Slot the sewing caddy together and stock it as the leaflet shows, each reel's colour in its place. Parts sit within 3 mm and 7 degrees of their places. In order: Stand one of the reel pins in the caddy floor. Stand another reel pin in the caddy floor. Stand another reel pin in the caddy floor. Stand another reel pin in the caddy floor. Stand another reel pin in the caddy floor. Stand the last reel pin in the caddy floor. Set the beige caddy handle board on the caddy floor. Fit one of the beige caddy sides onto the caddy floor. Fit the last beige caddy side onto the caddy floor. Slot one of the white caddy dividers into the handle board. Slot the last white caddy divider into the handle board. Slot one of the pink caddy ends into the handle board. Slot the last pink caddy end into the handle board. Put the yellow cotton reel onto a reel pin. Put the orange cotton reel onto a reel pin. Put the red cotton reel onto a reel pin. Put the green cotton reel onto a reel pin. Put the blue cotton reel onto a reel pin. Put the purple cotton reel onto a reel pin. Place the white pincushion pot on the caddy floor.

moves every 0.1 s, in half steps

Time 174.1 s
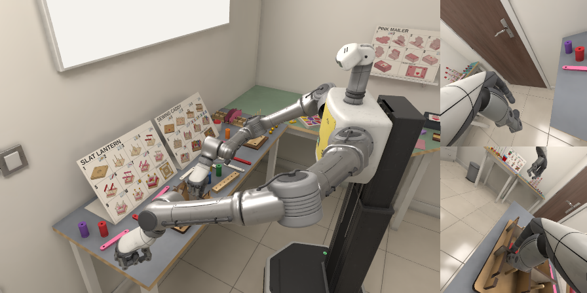C532 R481718495493600496448493415000t517542633i518558635m507548568r489538570e550680588 L442689390500600500596500528007t517466623i518433624m507453580r489457571e544607371

hold
hold
R501498502t500500499i500500499
Rt500498500i500502500
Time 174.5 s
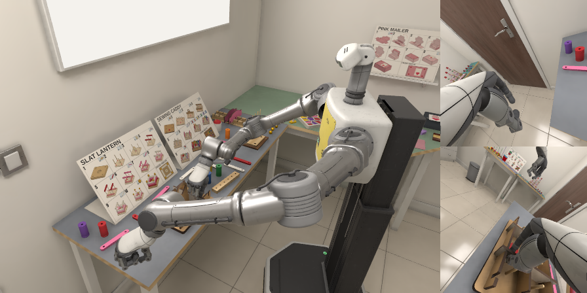C532 R481718495493600496448493415000t517540633i518560635m507548568r489539568e550680588 L442689390500600500596500528007t517466623i518433624m507453580r489457571e544607371

Rt500497500i500503500
hold
Rm500500502r500501501
Ri499502500m500499508r500503502
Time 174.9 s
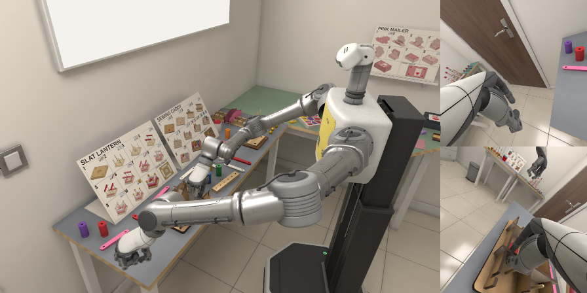C532 R481718495493600496448493415002t516537633i518563635m507548568r489539568e550680588 L442689390500600500596500528007t517466623i518433624m507453580r489457571e544607371

Rt500499501m500500506r500503503
Rm500500503
R502494501t500498501i500501501m499500506r500502501
R501476502t500499500m499498505
